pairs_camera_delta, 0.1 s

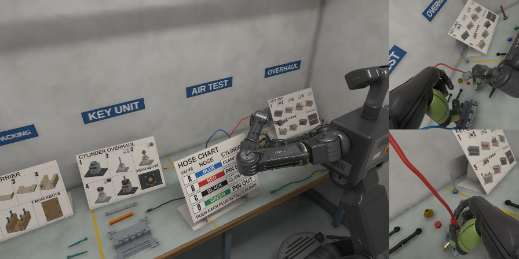R 412 103 1682, -57 33 75, 57 -49 66, 1, tips 21 37 106, 21 60 109, 6 45 62, -10 43 55, -22 42 51. L 356 21 1447, -1 74 68, -23 66 -72, 12, tips 17 -28 106, 17 -67 108, 6 -43 74, -10 -40 66, -21 -39 60. Base. Camera 1055, -5 -85 -52

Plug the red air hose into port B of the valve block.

R: position x=-1 y=-2 z=-6 rotation rx=-0.5 ry=-0.2 rz=+0.2 grip=+6 thumb thumb_x=-1 thumb_y=-7 thumb_z=+1 index index_x=-2 index_y=+5 index_z=-1 middle middle_x=+0 middle_y=-1 middle_z=+2 ring ring_x=+0 ring_y=-1 ring_z=+1 little little_x=+0 little_y=+0 little_z=+0 | L: position x=+1 y=+0 z=-1 rotation rx=+0.0 ry=+0.0 rz=+0.0 grip=-1 thumb thumb_x=+0 thumb_y=-1 thumb_z=+0 index index_x=+0 index_y=+0 index_z=+0 middle middle_x=+0 middle_y=+0 middle_z=+0 ring ring_x=+0 ring_y=+0 ring_z=+0 little little_x=+0 little_y=+0 little_z=+0 | base forward=+0 left=+0 turn_left=+0.0
